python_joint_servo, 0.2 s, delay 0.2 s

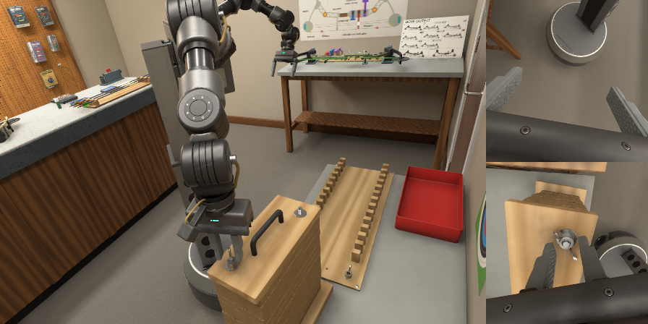R joints 36 118 -128 66 -3 47 14, -106 -842 338, 0 0 -100, -84 54 0, 30. L joints 112 23 -143 88 -39 53 -167, 501 217 345, -44 -30 -85, -57 82 0, 110. Torso joints 864. Base. Camera -152 -1273 785, 20 84 -50, 94 -31 -14
right.servo_j([0.632, 2.061, -2.228, 1.146, -0.047, 0.815, 0.242])
right.gripper.move(0.030)
left.servo_j([1.950, 0.398, -2.493, 1.533, -0.680, 0.928, -2.910])
left.gripper.move(0.110)
torso.move(0.864)
base.move(0.000, 0.000, 0.000)

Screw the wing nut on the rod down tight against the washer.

right.servo_j([0.675, 2.039, -2.260, 1.133, -0.056, 0.797, 0.255])
right.gripper.move(0.000)
